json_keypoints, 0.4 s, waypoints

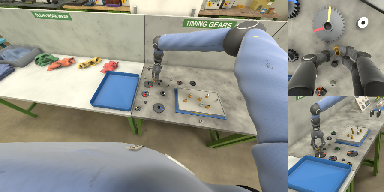R 816 166 26, 0 0 -100, 86 51 0, 5, tips 0 -14 176, 15 16 178, -15 10 178. Base. Camera 127 25 707, 54 21 -81, 35 -93 0
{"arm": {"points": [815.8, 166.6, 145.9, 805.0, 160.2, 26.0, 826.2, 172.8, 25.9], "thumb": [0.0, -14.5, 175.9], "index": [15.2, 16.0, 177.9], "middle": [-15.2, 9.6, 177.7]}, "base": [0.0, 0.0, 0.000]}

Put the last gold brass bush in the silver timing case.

{"arm": {"points": [805.7, 100.1, 178.6, 796.9, 94.9, 58.6, 814.1, 105.1, 58.5], "thumb": [0.0, -8.6, 173.7], "index": [15.2, 9.7, 175.9], "middle": [-15.2, 5.6, 176.7]}, "base": [0.0, -0.1, -0.001]}
